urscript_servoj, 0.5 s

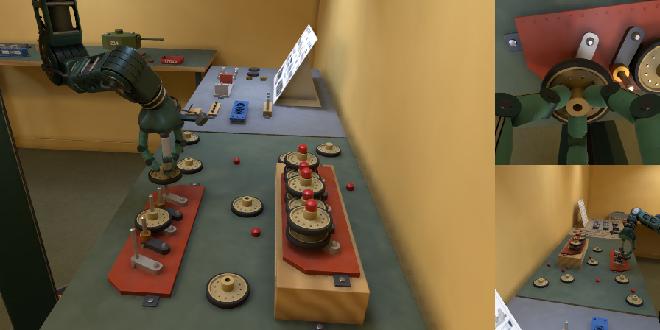R joints 75 -5 111 41 -104 97, 214 -234 97, 0 0 -100, -95 -32 0, 15, tips 0 -16 152, 14 8 152, -14 8 152. Torso joints 801. Base. Camera -33 -985 500, 47 76 -46, 86 -52 2
servoj([1.3133, -0.0933, 1.9332, 0.7221, -1.8181, 1.6931])
rq_move(228)
set_thumb([0.000, -0.016, 0.152])
set_index([0.014, 0.008, 0.152])
set_middle([-0.014, 0.008, 0.152])
set_torso([0.801])
set_base([0.000, 0.000, 0.0000])

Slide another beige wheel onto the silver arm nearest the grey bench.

servoj([1.3160, -0.1005, 1.7681, 0.7016, -1.6888, 1.5763])
rq_move(253)
set_thumb([0.000, -0.013, 0.151])
set_index([0.010, 0.006, 0.150])
set_middle([-0.010, 0.005, 0.150])
